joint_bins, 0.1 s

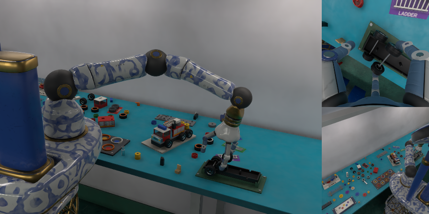R joints 45 77 -62 61 63 86 -3, 262 -516 76, 2 23 -97, -10 -97 -23, 104, tips 0 -60 147, 52 30 147, -52 30 147. Torso joints 587. Base. Camera -916 -680 757, 88 29 -39, 33 -94 2

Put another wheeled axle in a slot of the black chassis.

128 128 128 128 128 128 128 183 128 128 128 128 128 128 128 128 128 128 128 128 128
